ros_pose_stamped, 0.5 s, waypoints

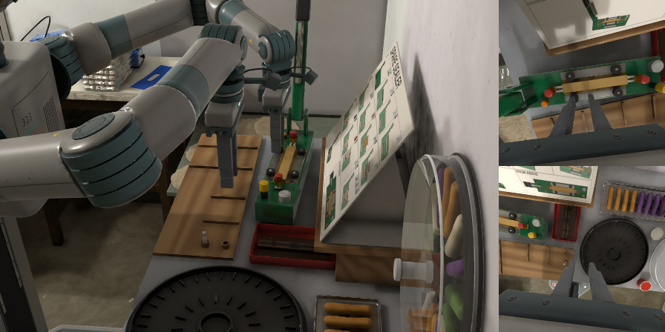R 530 -95 245, -1 0 -100, -5 -100 0, 31. L 597 279 100, 0 0 -100, -12 -99 0, 30. Base. Camera 689 -1047 870, -10 84 -53, 99 10 -3
right_pose: {position: {x: 0.5303, y: -0.0951, z: 0.2450}, orientation: {x: 1.000, y: -0.025, z: -0.003, w: 0.002}}
right_gripper: {position: 0.0313}
left_pose: {position: {x: 0.5974, y: 0.2786, z: 0.1001}, orientation: {x: -0.998, y: 0.060, z: -0.001, w: 0.000}}
left_gripper: {position: 0.0303}
base: {forward: 0.0000, left: 0.0000, turn_left: 0.000}

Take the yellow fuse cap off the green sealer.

right_pose: {position: {x: 0.5766, y: 0.0859, z: 0.1626}, orientation: {x: 0.999, y: -0.054, z: -0.001, w: -0.001}}
left_pose: {position: {x: 0.5962, y: 0.2712, z: 0.0974}, orientation: {x: -0.998, y: 0.064, z: -0.001, w: -0.001}}
